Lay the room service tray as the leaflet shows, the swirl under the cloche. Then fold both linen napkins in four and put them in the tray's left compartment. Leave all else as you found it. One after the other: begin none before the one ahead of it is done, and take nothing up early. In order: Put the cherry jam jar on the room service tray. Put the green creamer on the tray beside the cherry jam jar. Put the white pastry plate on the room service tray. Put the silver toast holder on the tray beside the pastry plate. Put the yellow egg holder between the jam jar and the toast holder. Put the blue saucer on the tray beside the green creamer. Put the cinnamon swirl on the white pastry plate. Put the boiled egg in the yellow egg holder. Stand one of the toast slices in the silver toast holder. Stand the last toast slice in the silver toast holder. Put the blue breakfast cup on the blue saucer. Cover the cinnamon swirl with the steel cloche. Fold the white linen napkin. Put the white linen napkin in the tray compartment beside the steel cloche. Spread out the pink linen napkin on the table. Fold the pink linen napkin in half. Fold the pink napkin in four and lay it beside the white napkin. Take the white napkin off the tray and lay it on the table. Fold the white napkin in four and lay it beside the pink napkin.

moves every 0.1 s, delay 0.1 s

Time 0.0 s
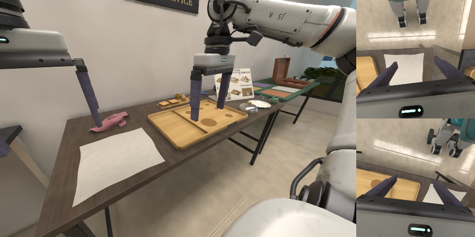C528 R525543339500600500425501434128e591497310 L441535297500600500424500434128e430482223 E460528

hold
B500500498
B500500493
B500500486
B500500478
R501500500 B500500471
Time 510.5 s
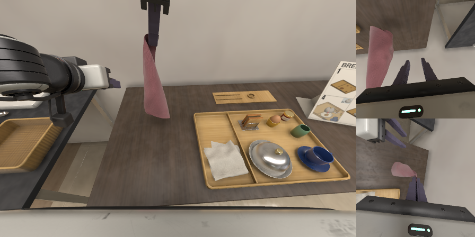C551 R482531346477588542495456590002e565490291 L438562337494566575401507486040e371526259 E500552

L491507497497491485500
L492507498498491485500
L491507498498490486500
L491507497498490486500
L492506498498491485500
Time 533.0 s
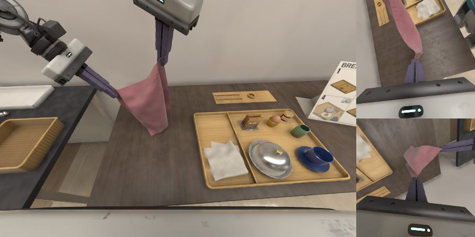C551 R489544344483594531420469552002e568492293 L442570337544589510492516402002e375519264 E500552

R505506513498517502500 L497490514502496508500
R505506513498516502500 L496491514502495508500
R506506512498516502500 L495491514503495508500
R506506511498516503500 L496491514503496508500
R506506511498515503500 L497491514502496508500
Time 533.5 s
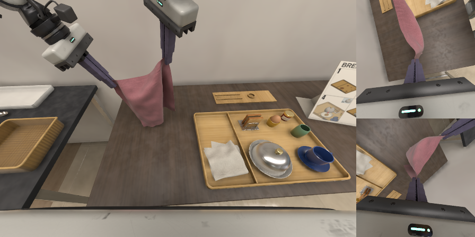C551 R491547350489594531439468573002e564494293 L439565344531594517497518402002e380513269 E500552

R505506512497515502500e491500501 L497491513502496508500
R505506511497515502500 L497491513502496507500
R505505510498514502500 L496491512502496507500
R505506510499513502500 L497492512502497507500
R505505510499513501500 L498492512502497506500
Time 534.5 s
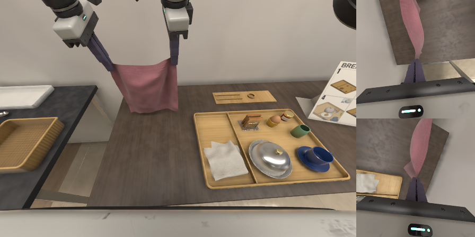C551 R497554361497596527484473595002e556498295 L436557357504597525504525403002e392503278 E500552

R503504506499509501500 L498494508501498504500
R502503506499507501500 L498494507501498504500
R501502504499504501500
L500499501
L500500500
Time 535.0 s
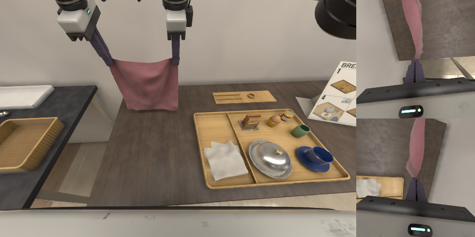C551 R498555363498597526494474596002e554499296 L436555360498597526505526404002e396501280 E500552

hold
hold
hold
hold
hold
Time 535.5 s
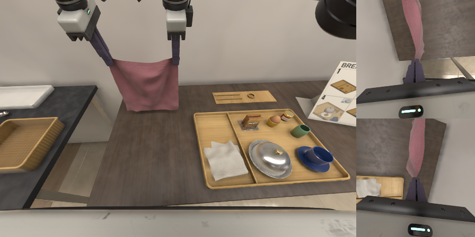C551 R498555363498597526494474596002e554499296 L436555360498597526505526404002e396501280 E500552

hold
hold
hold
hold
hold
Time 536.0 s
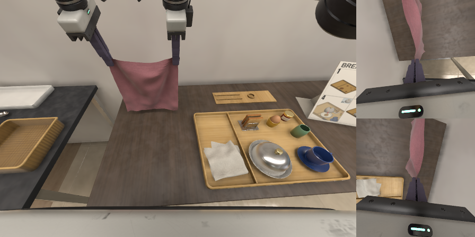C551 R498555363498597526494474596002e554499296 L436555360499597526505526404002e396501280 E500552

hold
hold
hold
hold
R499505504501501500500 L498505504501499500500
R497510508502501500500 L496509508502499500500
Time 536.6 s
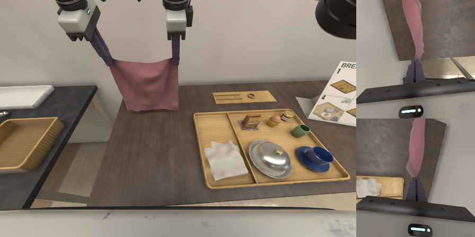C551 R498555363498597526494474596002e554500296 L436555360498596526505526404002e396502280 E500552

R495513511502500500500 L493513512502500500500
R495515513503500500500 L492516514503500500500
R494518515504500500500 L492518514504500500500
R494518514504500500500 L491518514505500500500e496506500
R495518508504500501500 L492518508504500500500
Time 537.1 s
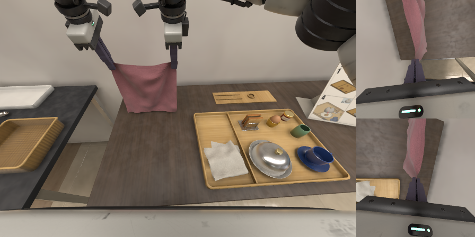C551 R495564370499595531495469595002e550505298 L432563367498595531505531405002e394506281 E500552

R496517500504500501500 L495517500503500500500
R499516490503500500500 L498516489503500500500
R500514483502500500500 L499514482503500500500
R501514480502500500500 L499514479
R501515479 L500515479501500500500
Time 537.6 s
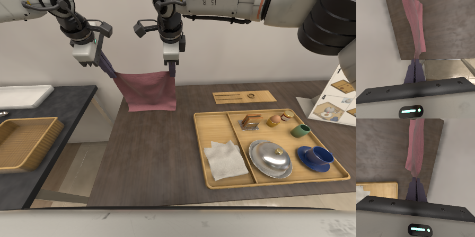C551 R494572366498593537495463593002e557504298 L430572363498593537505537407002e387509276 E500552

R501516479 L500516480
R501517480e509496498 L500516480
R501517480500500500500e507496498 L501517480
R501516480e507498499 L501517480
R501516480e506499499 L501517480
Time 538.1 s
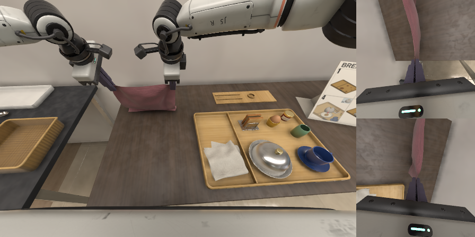C551 R494582355498593538495462592002e562502298 L430581352498593538505538408002e381512270 E500552

R501517481e504500500 L501517480
R501517480e503500500 L500517480
R501517480e503500500 L500517480
R501516480e502500500 L501517480
R501517480e501500500 L501517480
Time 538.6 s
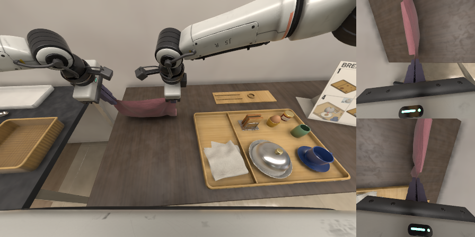C551 R495591344498593538495462593002e563502298 L431590341498593538505538408002e376516265 E500552

R501517480 L501517480
R501517480 L501517480
R501517480 L501516480
R501517481 L501517480
R501516481 L501517480e495505493
